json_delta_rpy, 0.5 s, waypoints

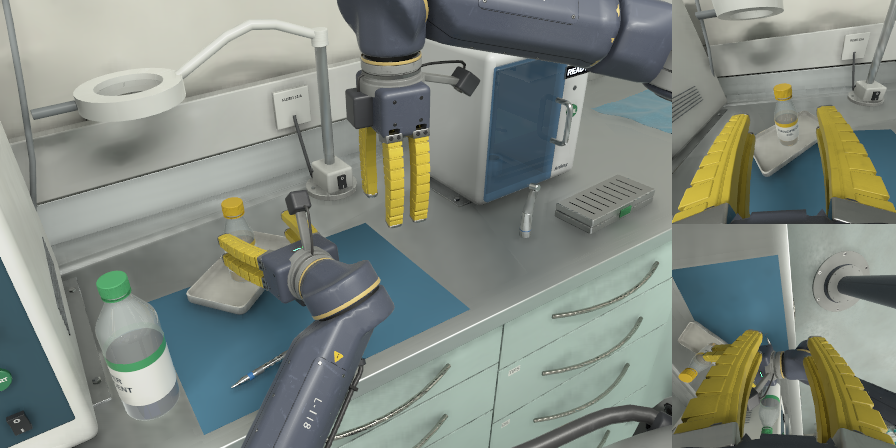R 554 98 233, 0 0 -100, -100 -3 0, 56. L 707 254 127, 94 32 -12, 32 -95 0, 80. Camera -9 295 581, 83 -18 -53, -26 -96 -7

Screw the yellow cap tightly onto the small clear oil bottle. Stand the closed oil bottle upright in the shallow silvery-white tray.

{"done": true}
